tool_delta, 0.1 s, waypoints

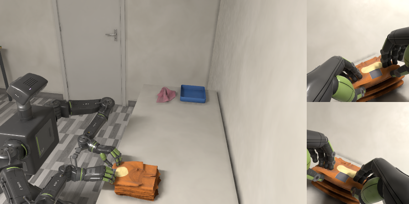R -177 961 979, 63 73 27, 77 -63 -8, 14, tips 16 35 123, 21 63 125, 4 65 125, -13 63 122, -27 65 110. L -167 962 1069, 55 73 -41, -77 63 8, 19, tips 15 -31 124, 21 -65 125, 4 -66 125, -13 -65 122, -28 -66 109. Base. Camera 1827, 2 47 88, 100 -4 0

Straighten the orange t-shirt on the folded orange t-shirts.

R501496497509500503521t499484501i500510500m500508500r500510500l500509500 L501504497490500497515t500510501i500492501m500493500r500492500l500491500 B500500500
